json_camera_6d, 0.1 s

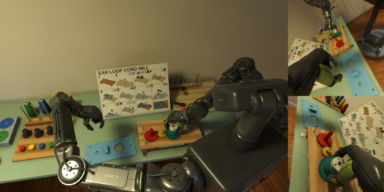R 158 176 1118, 2 70 71, -87 -33 36, 48, tips 16 15 124, 24 78 125, 6 78 125, -10 43 56, -22 42 51. L -223 147 981, 4 71 70, -95 24 -19, 15, tips 15 -26 124, 15 -68 126, 6 -44 74, -10 -40 66, -21 -39 59. Base. Camera 1770, -3 -70 -71
{"right": {"position": [0.158, 0.176, 1.118], "rotation": [-0.491, 0.627, -0.605, -0.871, -0.334, 0.360], "gripper": 0.048, "thumb": [0.016, 0.015, 0.124], "index": [0.024, 0.078, 0.125], "middle": [0.006, 0.078, 0.125], "ring": [-0.010, 0.043, 0.056], "little": [-0.022, 0.042, 0.051]}, "left": {"position": [-0.223, 0.147, 0.981], "rotation": [0.306, 0.663, -0.683, -0.951, 0.240, -0.193], "gripper": 0.015, "thumb": [0.015, -0.026, 0.124], "index": [0.015, -0.068, 0.126], "middle": [0.006, -0.044, 0.074], "ring": [-0.010, -0.040, 0.066], "little": [-0.021, -0.039, 0.059]}, "base": [0.000, 0.000, 0.000]}

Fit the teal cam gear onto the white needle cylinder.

{"right": {"position": [0.158, 0.177, 1.119], "rotation": [-0.491, 0.626, -0.605, -0.871, -0.333, 0.362], "gripper": 0.052, "thumb": [0.015, 0.012, 0.124], "index": [0.024, 0.081, 0.125], "middle": [0.006, 0.082, 0.125], "ring": [-0.010, 0.043, 0.056], "little": [-0.022, 0.042, 0.051]}, "left": {"position": [-0.223, 0.146, 0.981], "rotation": [0.306, 0.663, -0.684, -0.951, 0.240, -0.193], "gripper": 0.015, "thumb": [0.015, -0.026, 0.124], "index": [0.015, -0.068, 0.126], "middle": [0.006, -0.044, 0.073], "ring": [-0.010, -0.040, 0.066], "little": [-0.022, -0.039, 0.060]}, "base": [0.000, 0.000, 0.000]}
